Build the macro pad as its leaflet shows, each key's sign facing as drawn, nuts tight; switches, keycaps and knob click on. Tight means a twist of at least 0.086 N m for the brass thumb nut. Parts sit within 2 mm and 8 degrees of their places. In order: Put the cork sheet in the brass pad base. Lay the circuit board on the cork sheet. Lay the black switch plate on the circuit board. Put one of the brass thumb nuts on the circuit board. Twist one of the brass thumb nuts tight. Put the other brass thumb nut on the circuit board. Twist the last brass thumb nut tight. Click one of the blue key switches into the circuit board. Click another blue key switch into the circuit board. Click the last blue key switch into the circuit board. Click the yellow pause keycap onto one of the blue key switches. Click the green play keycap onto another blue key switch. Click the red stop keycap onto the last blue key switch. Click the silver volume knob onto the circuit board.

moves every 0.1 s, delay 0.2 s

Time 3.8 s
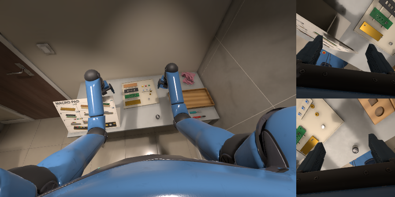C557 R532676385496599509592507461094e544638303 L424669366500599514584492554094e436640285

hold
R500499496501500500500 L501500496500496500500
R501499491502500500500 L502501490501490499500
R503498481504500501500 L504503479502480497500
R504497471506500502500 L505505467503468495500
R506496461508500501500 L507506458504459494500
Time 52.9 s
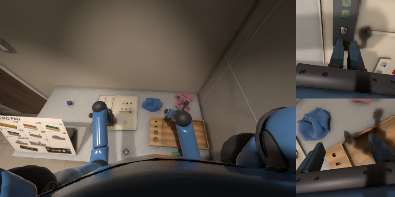C557 R540671331502587550592518465094e557648229 L429701328500600500518500598014e442652250

L500501500500554500507
L500501500500551500500
L500501500500531500500
L500500500500506500500
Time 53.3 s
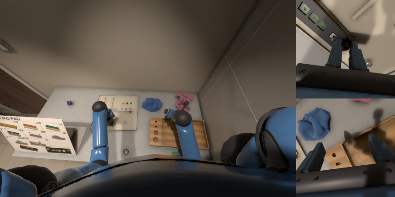C557 R540671331502587550592518465094e557648229 L429701328500600500585500553024e442652250

L500499500500478500500
L500499500500456500500
L500500500500448500500
L500500500500446500500
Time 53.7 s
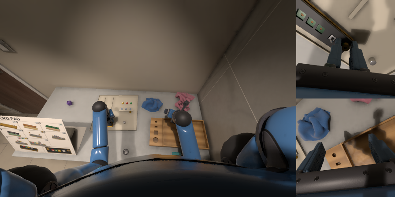C557 R540671331502587550592518465094e557648228 L429701328500600500581500559021e442652250

L500500500500446500500
L500500500500446500500
L500500500500446500500
L500499500500446500500
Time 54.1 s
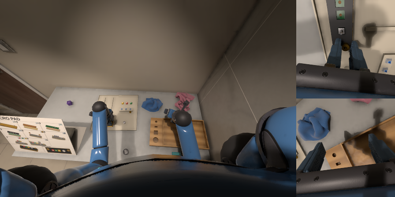C557 R540671331502587550592518465094e557648228 L429701328500600500511500599021e442652249

L500499500500446500500
L500500500500446500500
L500500500500446500500
L500500500500446500500
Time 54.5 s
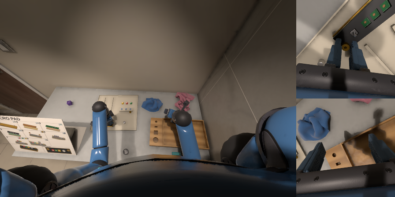C557 R540671331502587550592518465094e557648228 L429701328500600501426500567021e442652249

L500500500500446499500
L500500499500446499500
L500499499499446500500
L500499500499446500500
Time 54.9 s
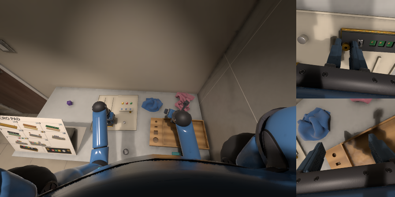C557 R540671331502587550592518465094e557648228 L429701328500600501400500500021e442652249

L500500501500446500500
L500500500500446500500
L500500500500446500500
L500500500500446500500
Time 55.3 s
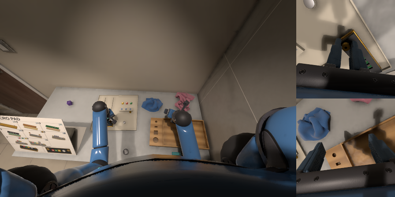C557 R540671331502587550592518465094e557648228 L429701328500600500433500426021e442652250

L500499500500446500500
L500499500500446500500
L500500500500446500500
L500500500500446500500
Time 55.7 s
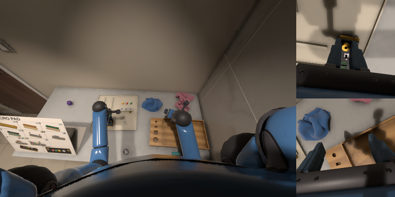C557 R540671331502587550592518465094e557648228 L429701328500600500510500401021e442652250

L500500500500446500500
L500500500500446500487
L500500499500446500500
L500499499500450500500
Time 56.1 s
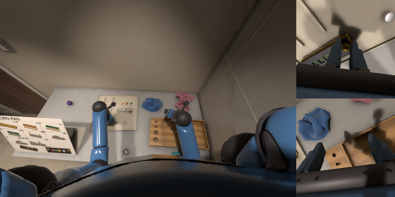C557 R540671331502587550592518465094e557648228 L429701328500600500581500441021e442652250

L500499500500469500500
hold
hold
L500500500500500500500
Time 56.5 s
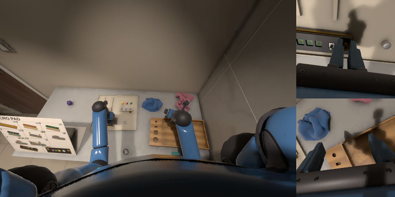C557 R540671331502587550592518465094e557648229 L429701328500600500600500496014e442652250

L500500500500500500494
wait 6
L500500500500523500500
L500500500500546500500
L500500500500553500500
L500500500500554500500
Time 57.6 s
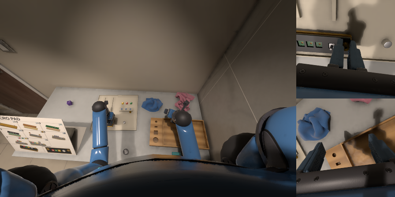C557 R540671331502587550592518465094e557648228 L429701328500600500596500471014e442652250

L500500500500554500500
L500500500500554500500
L500500500500554500500
L500500500500554500500
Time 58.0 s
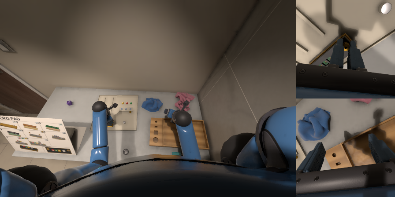C557 R540671331502587550592518465094e557648228 L429701328500600500552500415014e442652250

L500500500500554500500
L500500500500554500500
L500500500500554500500
L500500500500555500500
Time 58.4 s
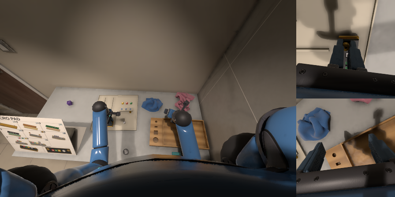C557 R540671331502587550592518465094e557648228 L429701328500600500462500407014e442652250

L500500500500554500500
L500500500500554500500
L500500500500554500500
L500500500500554500500
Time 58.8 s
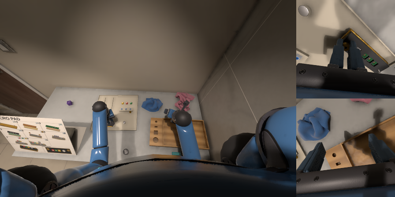C557 R540671331502587550592518465094e557648228 L429701328500600500410500457014e442652250

L500500500500554500500
L500500500500554500500
L500500500500554500500
L500500500500554500500
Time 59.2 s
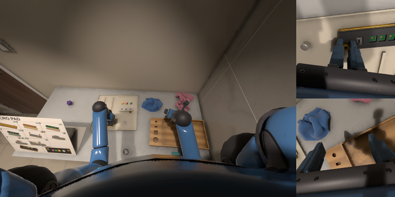C557 R540671331502587550592518465094e557648228 L429701328500600500412500547014e442652249

L500500500500554500500
L500500500500554500500
L500500500500554500500
L500500500500555500500
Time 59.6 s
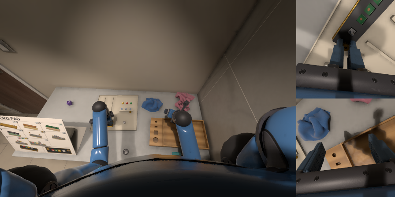C557 R540671331502587550592518465094e557648228 L429701328500600500466500594014e442652250

L500500500500554500500
L500500500500554500510
L500500500500554500507
L500500500500550500500
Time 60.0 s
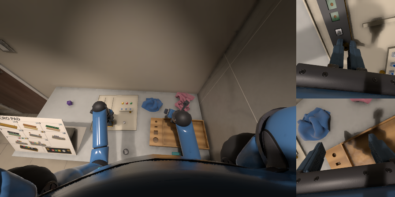C557 R540671331502587550592518465094e557648228 L429701328500600500548500588014e442652250

L500500500500531500500
L500500500500507500500
L500500500500478500500
L500500500500456500500
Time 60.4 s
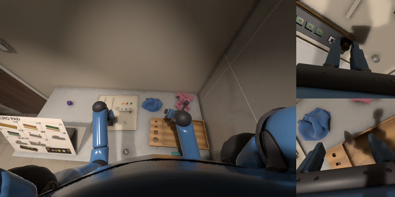C557 R540671331502587550592518465094e557648228 L429701328500600500593500538021e442652250

L500499500500447500500
L500499500500446500500
L500500500500446500500
L500500500500446500500
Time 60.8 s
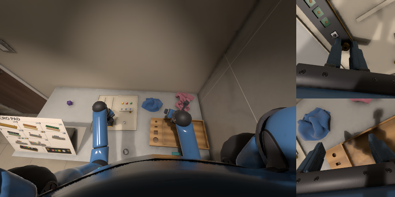C557 R540671331502587550592518465094e557648228 L429701328500600500550500587021e442652250

L500500500500446500500
L500500500500446500500
L500500500500446500500
L500500500500446500500
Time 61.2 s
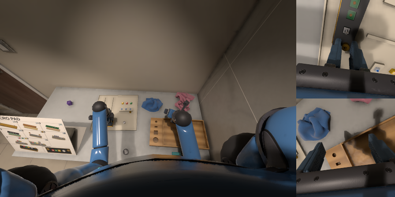C557 R540671331502587550592518465094e557648228 L429701328500600500479500598021e442652250

L500499500500446500500
L500499500500446500500
L500500500500446500500
L500500500500446500500
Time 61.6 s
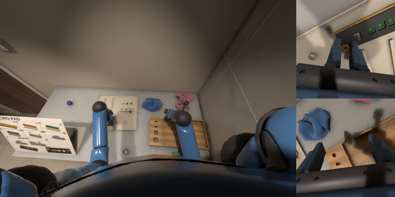C557 R540671331502587550592518465094e557648228 L429701328500600500409500541021e442652249

L500500499500446499500
L500500500500446499500
L500500500500446500500
L500499500500446500500
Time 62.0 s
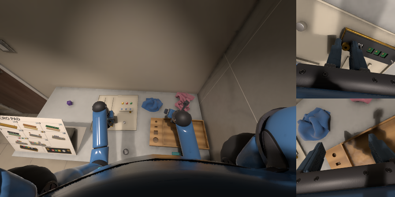C557 R540671331502587550592518465094e557648228 L429701328500600500405500469021e442652249

L500499500500446500500
L500500500500446500500
L500500500500446500500
L500500500500446500500
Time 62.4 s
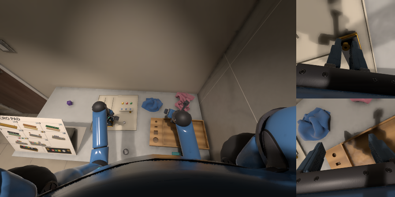C557 R540671331502587550592518465094e557648228 L429701328500600500459500409021e442652249

L500500500500446499500
L500500500500446499500
L500500500500446500500
L500499500500446500488
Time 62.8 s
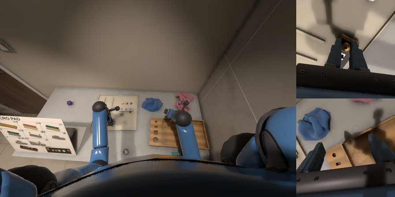C557 R540671331502587550592518465094e557648228 L429701328500600500540500408021e442652249

L500499499500446500500
L500500499500450500500
L500500500500469500500
hold
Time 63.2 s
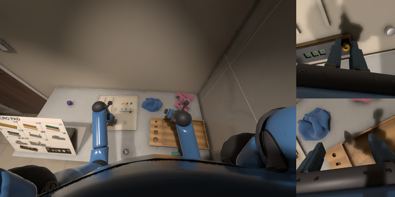C557 R540671331502587550592518465094e557648228 L429701328500600500595500469021e442652249

hold
L500500500500500500500
L500500500500500500495
hold
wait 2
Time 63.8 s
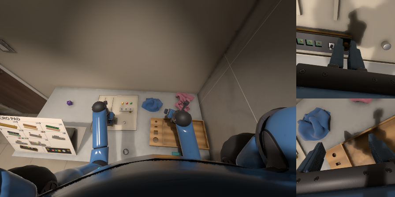C557 R540671331502587550592518465094e557648228 L429701328500600500600500496014e442652249

hold
L500500500500523500500
L500500500500547500500
L500500500500554500500
L500500500500554500500
L500500500500553500500
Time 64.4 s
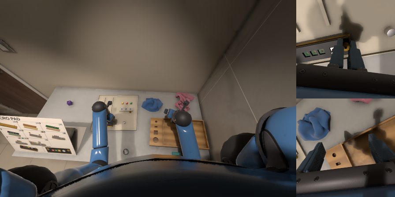C557 R540671331502587550592518465094e557648228 L429701328500600500588500452014e442652249

L500500500500554500500
L500500500500554500500
L500500500500554500500
L500500500500554500500
